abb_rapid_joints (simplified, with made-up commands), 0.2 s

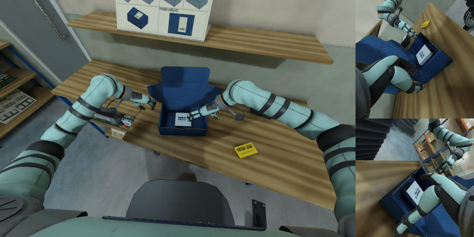R joints 56 52 -53 105 111 -72 -24, 445 -96 896, 9 2 -100, -11 99 1, 81, tips 13 -28 92, 18 107 93, 3 108 94. L joints 36 46 -21 104 105 -86 -23, 490 173 911, 19 -8 -98, -14 98 -11, 28, tips 13 -19 104, 18 -60 106, 3 -59 105. Torso joints 249. Base. Head 3 49. Camera 132 4 1363, 56 4 -83, 6 -100 -1
T_ROB_R: MoveAbsJ [56.5,52.4,-52.7,105.4,111.4,-72.2,-24.3], v10, fine, tool0;
T_ROB_R: g_MoveTo 80.6;
T_ROB_R: Set_thumb [13.0,-28.3,91.9];
T_ROB_R: Set_index [17.5,106.7,92.7];
T_ROB_R: Set_middle [3.0,107.8,93.9];
T_ROB_L: MoveAbsJ [36.4,46.5,-20.8,103.7,105.3,-85.7,-22.7], v10, fine, tool0;
T_ROB_L: g_MoveTo 27.5;
T_ROB_L: Set_thumb [12.5,-19.4,104.1];
T_ROB_L: Set_index [18.1,-59.6,105.5];
T_ROB_L: Set_middle [3.5,-59.4,105.4];
Set_torso [249.3];
Set_base [0.0,0.0,0.0];
Set_head [3.2,49.0];

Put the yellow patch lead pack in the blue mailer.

T_ROB_R: MoveAbsJ [51.5,60.2,-49.9,108.9,118.9,-74.1,-31.9], v300, fine, tool0;
T_ROB_R: Set_thumb [13.1,-28.2,91.8];
T_ROB_R: Set_index [17.5,106.8,92.4];
T_ROB_R: Set_middle [3.0,108.0,93.8];
T_ROB_L: MoveAbsJ [36.5,46.5,-20.8,103.7,105.2,-85.7,-22.7], v10, fine, tool0;
T_ROB_L: Set_thumb [12.1,-19.1,104.1];
T_ROB_L: Set_middle [3.5,-59.6,105.5];
